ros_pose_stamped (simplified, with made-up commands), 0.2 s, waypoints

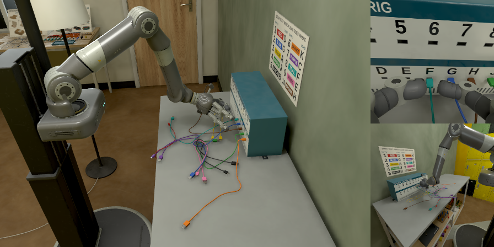R 737 228 121, 91 -9 -40, -8 -100 4, 13, tips 0 -20 158, 30 125 157, 0 17 160, -30 125 157. Base. Camera 510 -1015 893, 0 83 -55, 100 -4 -5
pose: {position: {x: 0.7370, y: 0.2276, z: 0.1207}, orientation: {x: 0.836, y: -0.022, z: 0.547, w: 0.037}}
gripper: {position: 0.0133}
thumb: {thumb_x: 0.0000, thumb_y: -0.0195, thumb_z: 0.1575}
index: {index_x: 0.0303, index_y: 0.1249, index_z: 0.1566}
middle: {middle_x: 0.0000, middle_y: 0.0170, middle_z: 0.1599}
ring: {ring_x: -0.0303, ring_y: 0.1250, ring_z: 0.1566}
base: {forward: 0.0000, left: 0.0000, turn_left: 0.000}

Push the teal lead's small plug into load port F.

pose: {position: {x: 0.7418, y: 0.2251, z: 0.0977}, orientation: {x: 0.823, y: -0.003, z: 0.568, w: 0.023}}
gripper: {position: 0.0137}
thumb: {thumb_x: 0.0000, thumb_y: -0.0196, thumb_z: 0.1575}
index: {index_x: 0.0303, index_y: 0.1244, index_z: 0.1571}
middle: {middle_x: 0.0000, middle_y: 0.0171, middle_z: 0.1598}
ring: {ring_x: -0.0303, ring_y: 0.1248, ring_z: 0.1564}
base: {forward: 0.0001, left: 0.0000, turn_left: -0.001}
